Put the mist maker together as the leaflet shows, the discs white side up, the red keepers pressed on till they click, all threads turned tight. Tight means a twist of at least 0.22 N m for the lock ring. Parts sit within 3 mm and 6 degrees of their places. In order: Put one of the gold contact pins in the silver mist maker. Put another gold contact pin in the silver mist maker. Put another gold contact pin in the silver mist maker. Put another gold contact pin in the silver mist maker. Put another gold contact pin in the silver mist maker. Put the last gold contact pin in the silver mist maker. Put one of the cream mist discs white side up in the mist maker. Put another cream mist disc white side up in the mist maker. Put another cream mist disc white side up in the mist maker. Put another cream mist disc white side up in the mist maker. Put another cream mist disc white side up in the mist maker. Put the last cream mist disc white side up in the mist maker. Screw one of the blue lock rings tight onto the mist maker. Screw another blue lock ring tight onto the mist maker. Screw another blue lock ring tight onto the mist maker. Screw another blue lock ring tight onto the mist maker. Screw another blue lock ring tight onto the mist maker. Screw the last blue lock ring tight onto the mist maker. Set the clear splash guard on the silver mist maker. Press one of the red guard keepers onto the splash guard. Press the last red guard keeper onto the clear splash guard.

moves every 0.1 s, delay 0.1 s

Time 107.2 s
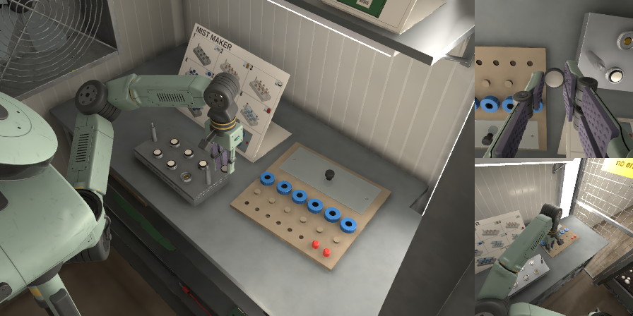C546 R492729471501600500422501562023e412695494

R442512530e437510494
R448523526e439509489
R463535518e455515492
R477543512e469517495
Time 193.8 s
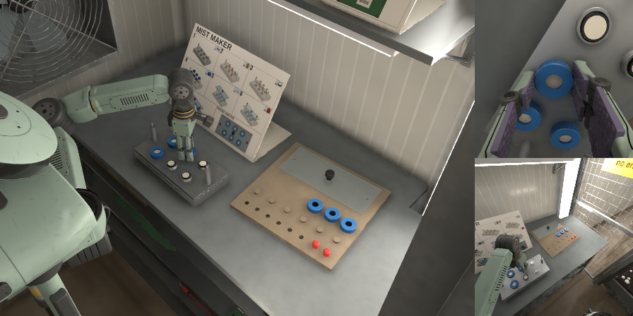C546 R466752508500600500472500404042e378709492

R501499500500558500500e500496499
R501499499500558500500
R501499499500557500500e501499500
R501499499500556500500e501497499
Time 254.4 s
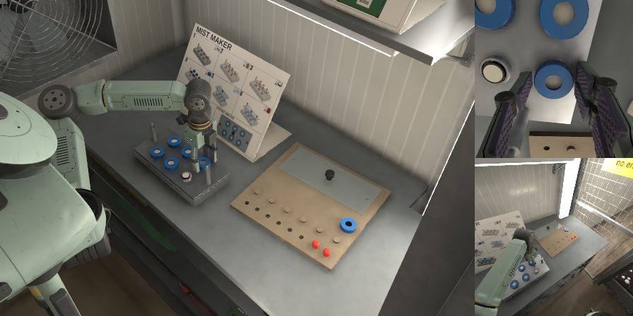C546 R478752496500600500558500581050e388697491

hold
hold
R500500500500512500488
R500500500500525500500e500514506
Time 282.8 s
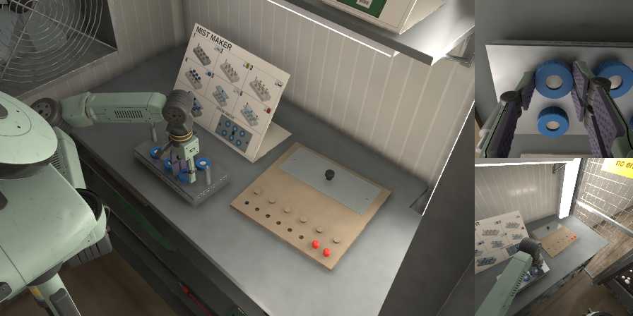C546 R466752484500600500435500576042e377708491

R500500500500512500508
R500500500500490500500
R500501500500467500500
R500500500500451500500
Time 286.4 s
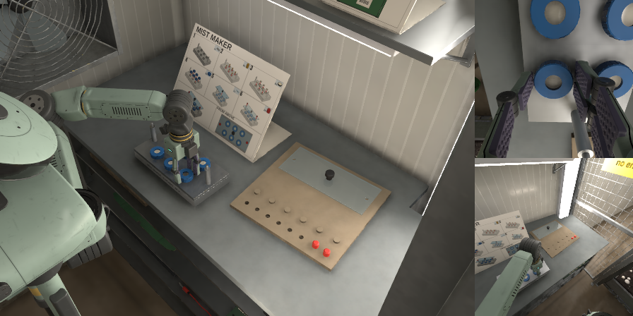C546 R466752484500600500574500567045e376698487

R500500500500555500500e505528513
R501500500500557500500e503517508
R501500500500557500494e501509504
R501500500500558500500e500500500
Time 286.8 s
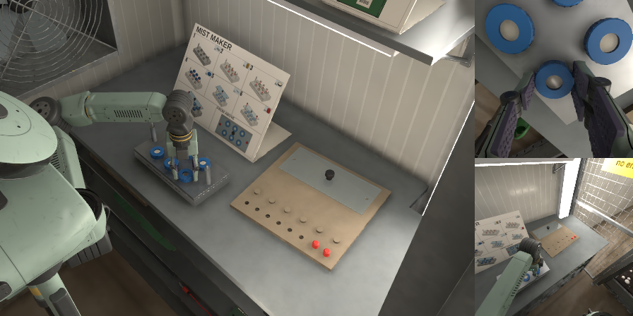C546 R465752484500600500600500501042e377707491

R501500500500558500500e500502501
R501500500500557500500e500500500
R501500500500556500500e500502501
R501500500500557500500e500500500
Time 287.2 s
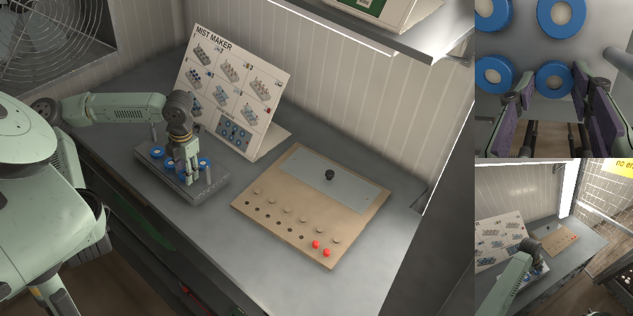C546 R465752484500600500569500428042e377708491

R501500500500558500500e499500500
R501500500500558500500e499495498
R501500500500558500500e501500500
R501500499500558500500e500497499
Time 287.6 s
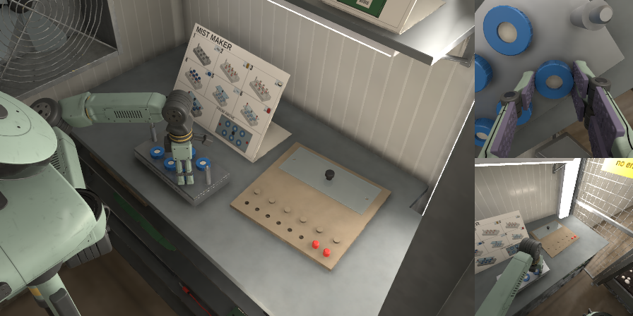C546 R466753484500600500497500400042e377708491

R500499499500557500500e501502501
R500499499500557500500e500497499
R500499499500557500500e502502501
R500499499500557500500e501497499
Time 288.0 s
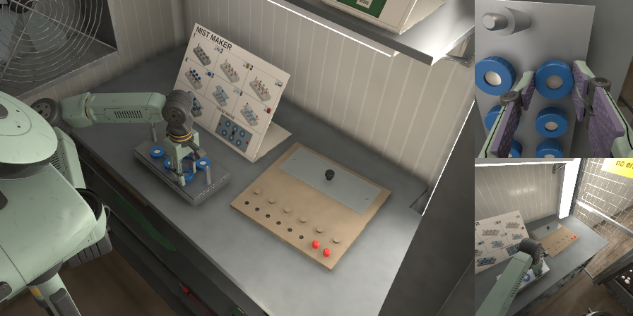C546 R466753484500600500425500433042e377708491

R500499500500558500500e502505502
R500499500500557500500e501497499
R500499500500556500500e501497499
R500499500500557500500e500495498
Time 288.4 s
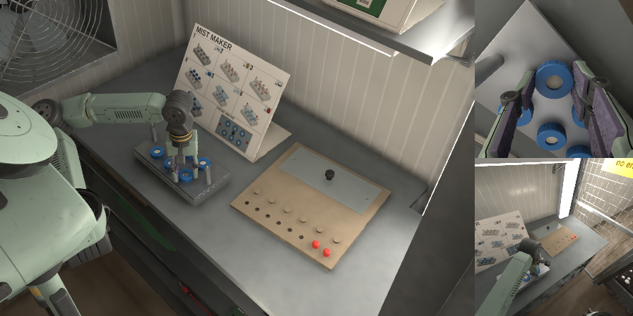C546 R466753484500600500400500507042e377709492

R500499500500557500500e501502501
R500499500500555500500e501499500
R500499500500546500500
R500499500501533500510e502505502
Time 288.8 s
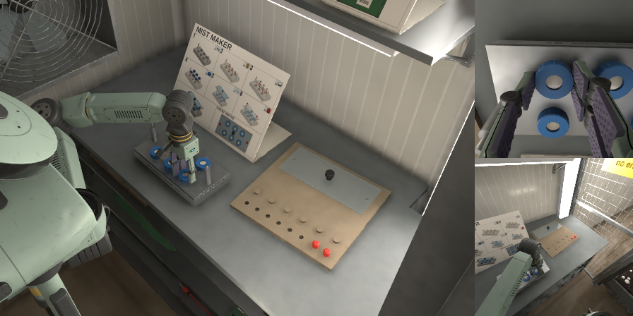C546 R466753484500600500435500576042e377708491

R500500500500511500508
R500500500500490500500
R500501500500467500500
R500500500500451500500
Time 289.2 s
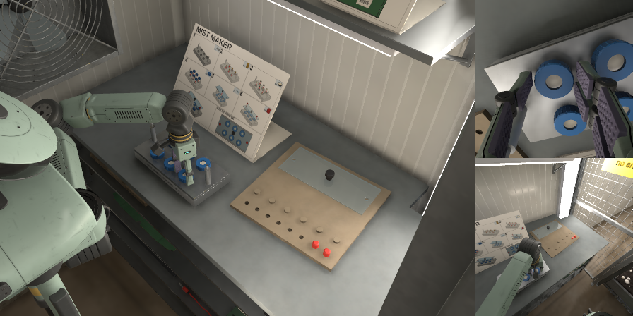C546 R466753484500600500453500588050e377709492

R500500500500444500500e495472488
R500500500500443500500e495474488
R499500500500442500500e498487494
R500500500500442500500e499501500
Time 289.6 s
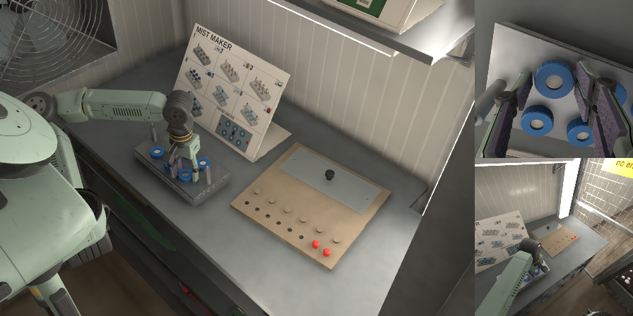C546 R466753484500600500406500534050e376699488

R500500500500441500500e500500500
R500500500500441500500e501504502
R500499500500443500500e500501501
R500500500500442499500e499503501
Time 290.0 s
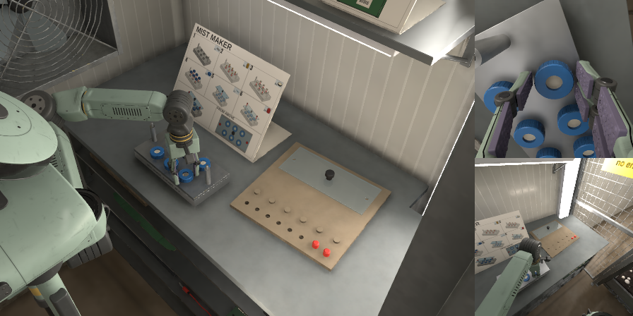C546 R466753484500600500411500455050e376699487

R500500500500442500500e499496498
R500500500500442500500e500498499
R500500500500442500500e500501500
R500500500500442500500e499500500
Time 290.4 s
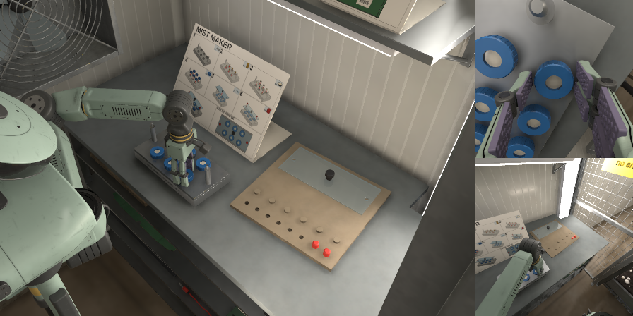C546 R466753484500600500472500404050e376699487

R500500500500443500500e500502501
R500500500500442500500e500500500
R500501500500442500500e500503501
R500500500500441500500e500496498
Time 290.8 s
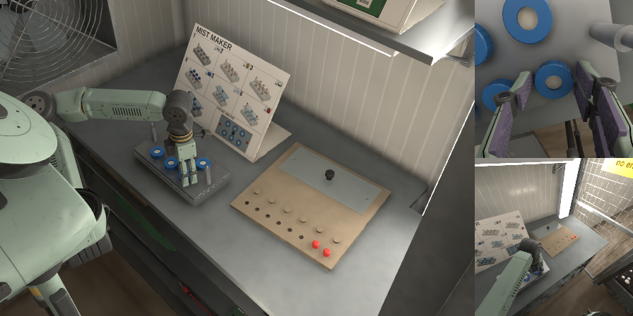C546 R466753484500600500550500413050e376699487

R500500500500441500500e500498499
R500500500500442500500e500501500
R500500500500442500500e500500500
R500500500500444500500e501503502
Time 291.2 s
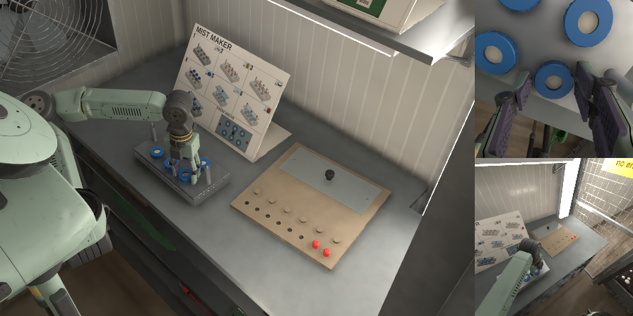C546 R466753484500600500598500478050e376699487

R500499500500452500500e500501501
R500500500500465500500
R500500500500481500500
R500500500500493500500
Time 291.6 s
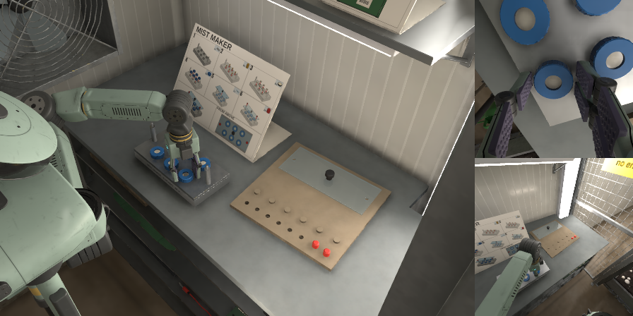C546 R466753484500600500590500543050e375699487

hold
hold
R500500500500512500486
R500500500500525500500
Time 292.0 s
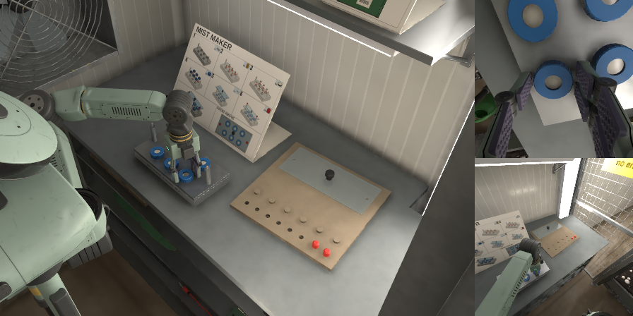C546 R466753484500600500587500548050e375698487

R500500500500539500500
R500500500500547500500
R501500500500552500500e504525511
R501500500500554500500e504516507
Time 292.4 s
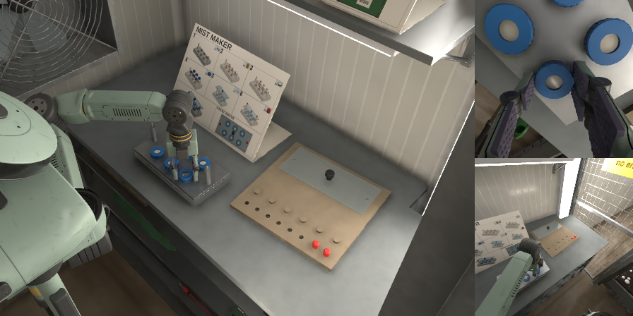C546 R466753484500600500600500502043e376704489

R501500500500553500493e502507503
R500500500500553500504e500499500
R500500500500554500500e500500500
R500500500500554500500e499498499
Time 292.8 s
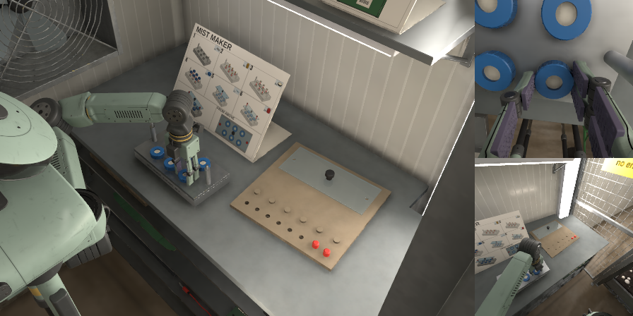C546 R466753484500600500574500433042e377708491

R501500500500553500500e500502501
R500500500500554500500e501499500
R500500500500553500500e500500500
R500500500500554500500e500503501
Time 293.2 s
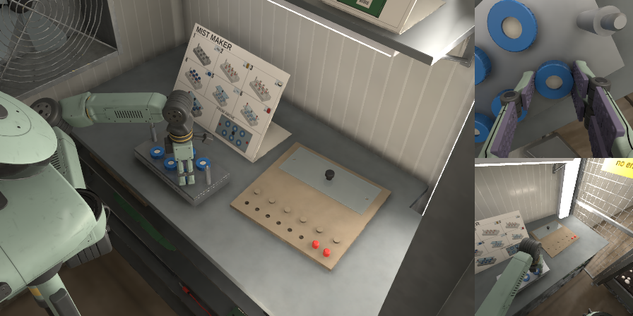C546 R466753484500600500508500400042e377708491

R500500500500554500500e500501500
R500500500500555500500e500502501
R500499500500553500500e500497499
R500499500500551500500e501502501
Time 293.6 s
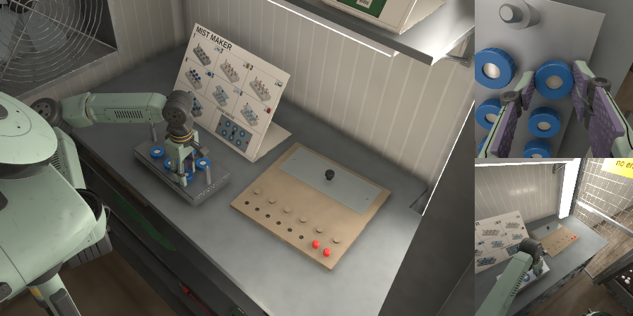C546 R466753484500600500436500423042e377709492

R500499500500543500500e499498499
R500499500500534500500e499495498
R500499500500525500500
R500499500500519500500
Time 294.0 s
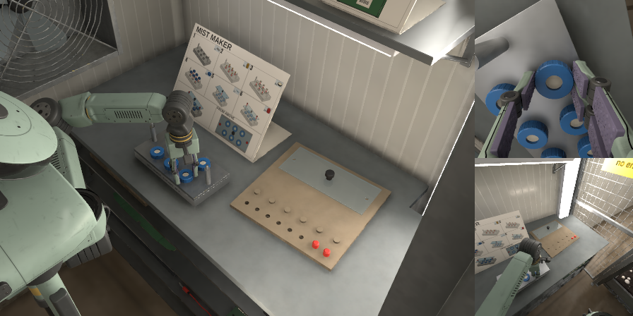C546 R466753484500600500404500474042e377708491

R500499500500515500500
R500499500500515500500e500497499
R500499500500515500500e498487495
R500499500500514500500
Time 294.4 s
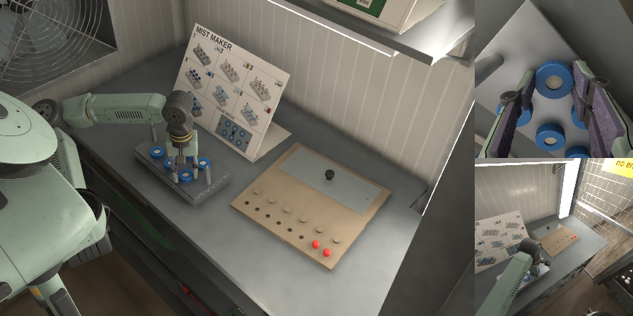C546 R466753484500600500400500498042e377709492

R500499500500514500500
R500499500500514500500
R500499500500515500500
R500499500500515500500
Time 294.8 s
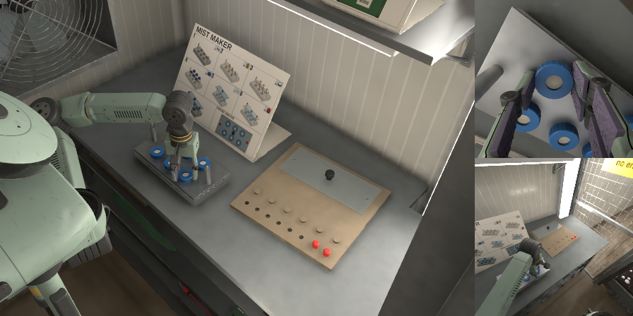C546 R466753484500600500402500518042e377708491

R500499500500515500500
R500499500500515500500e501497499
R500500500500500500500e500500500
hold
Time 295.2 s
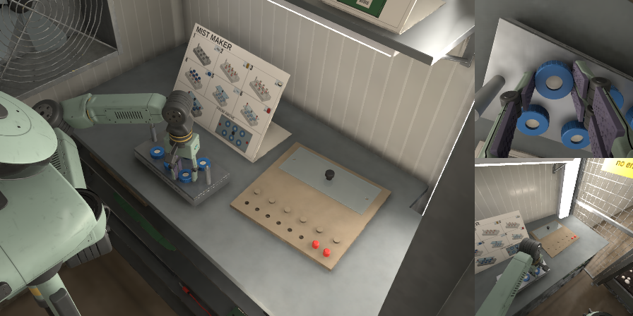C546 R466753484500600500407500537042e377710492

hold
hold
hold
R500500500500499500510
hold
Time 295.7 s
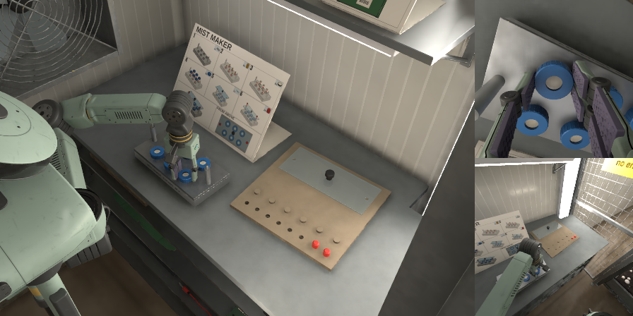C546 R466753484500600500406500534042e377710492

hold
R500500500500499500500
hold
R500494500
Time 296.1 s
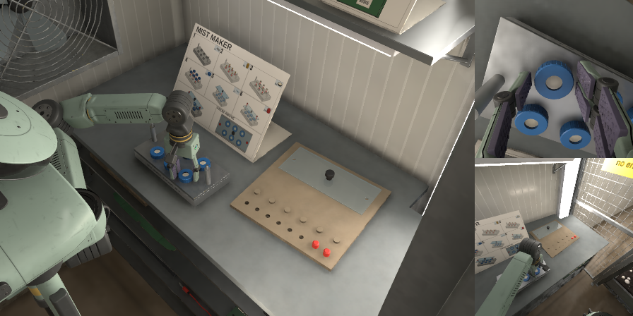C546 R466753484500600500406500533052e377710492

R500486500
R501471500
R503458500
R511448501
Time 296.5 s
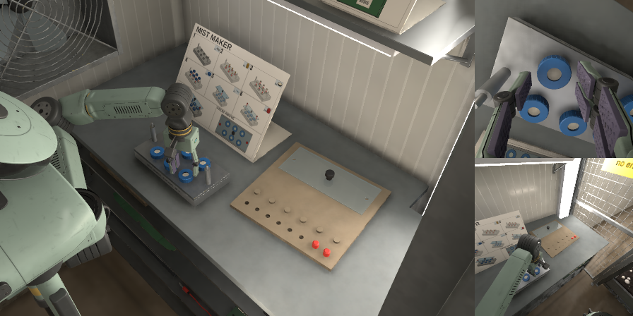C546 R466745484500600500406500533052e378707492

R522445501500501500486
R537453501501502500500
R550468501502504499500
R561484502502506498500e556482502
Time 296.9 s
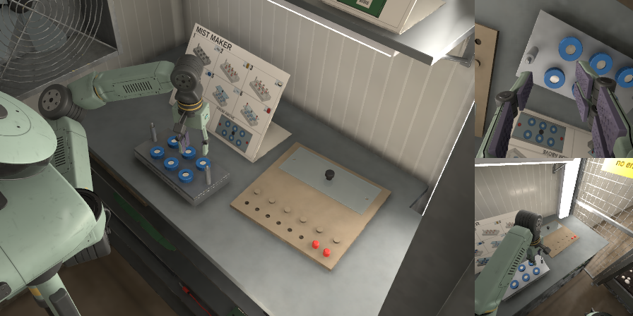C546 R476725484500600501406500535046e389696491

R567494503502507498500
R570499503503507498500
R571501502504507498500
R572502502504507498500
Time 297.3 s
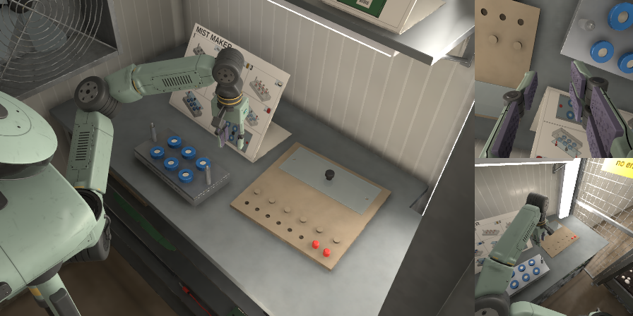C546 R503722486502600503410501543038e414691492

R571502503504508497500
R572503503504508497500
R571505503504507497500
R571509503504507498500
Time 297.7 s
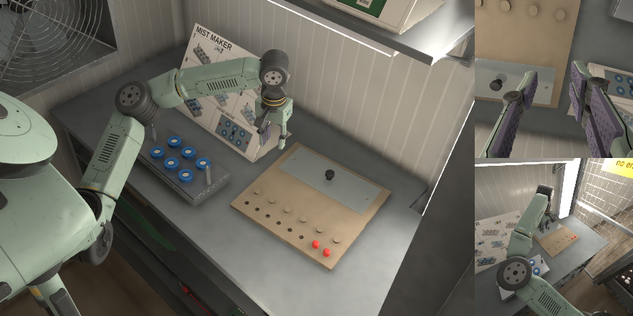C546 R532722487505600507415501553038e440691487

R570514503504507498500
R566522502503506498500
R560529502503505498500
R548536503
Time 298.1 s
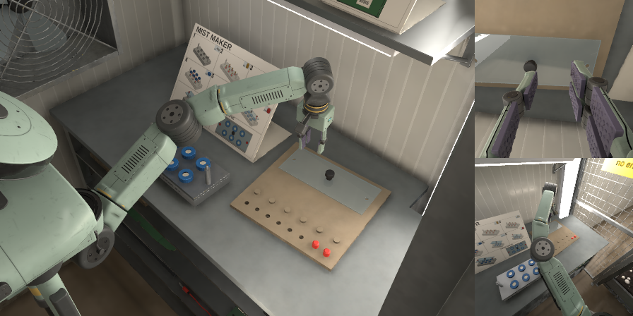C546 R559729488507599509420500560038e467696473

R534542502
R520541502
R510533501
R503519501
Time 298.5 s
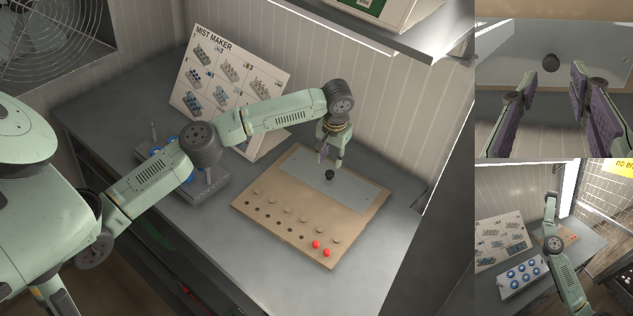C546 R571744488508599510421500561038e481705464

hold
hold
hold
R501503500
R501506500
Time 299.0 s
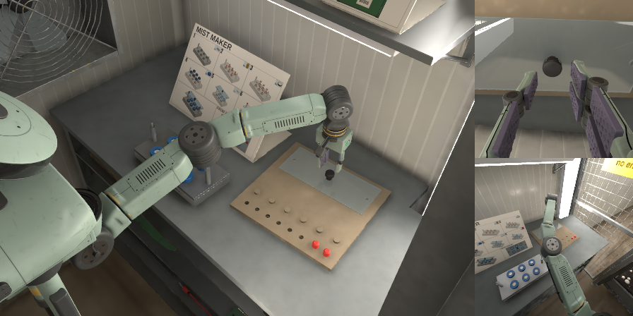C546 R572747488508599511421500561038e480707466

R501510500
R501512500
R501514501
R502514501
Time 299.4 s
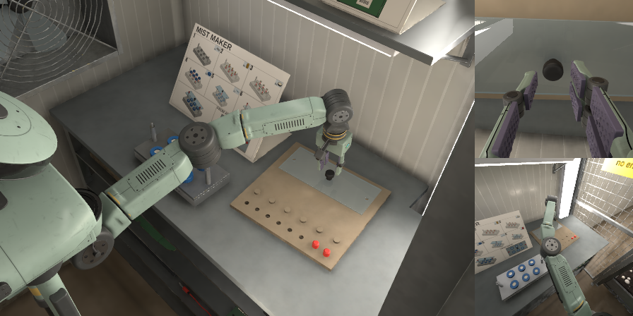C546 R572751488508599511421500561038e480709467

R501512501
R501509500
R501505501
R501503501
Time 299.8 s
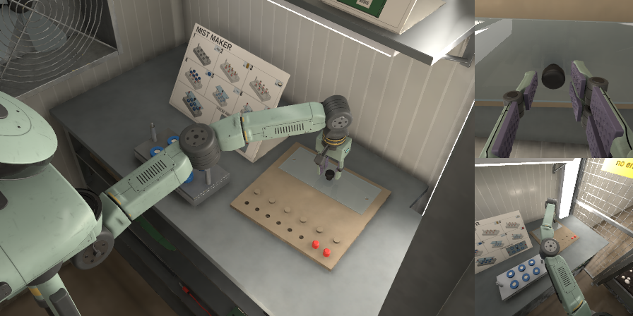C546 R572755489508599511421500561038e480711468

R500501500
hold
hold
R500500500500500500474
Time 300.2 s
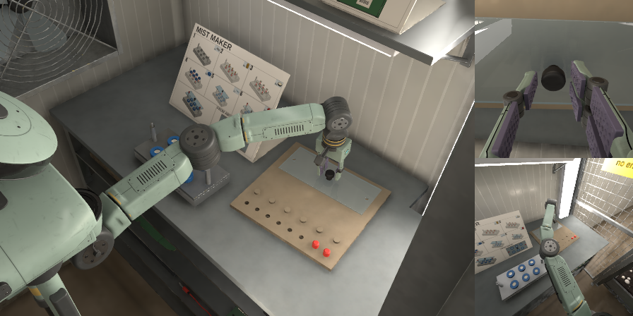C546 R573756489508599511421500561038e480711468

R500500500
hold
hold
hold
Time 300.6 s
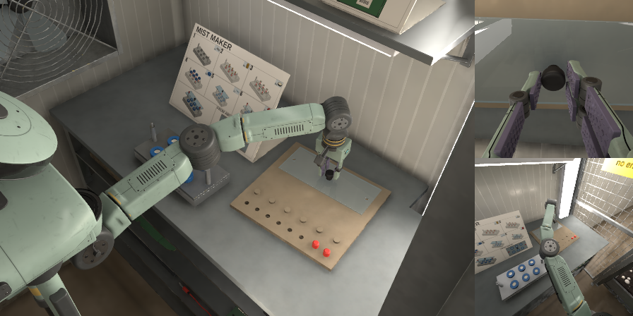C546 R573756489508599511421500561027e480711468

hold
hold
hold
hold
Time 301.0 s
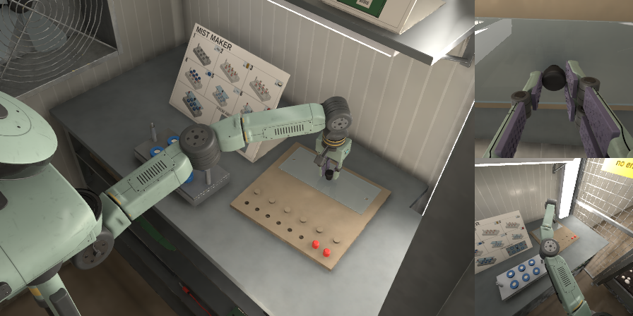C546 R573756489508599511421500561026e480711468

hold
R500492500
R499483499
R496470497
R492462495
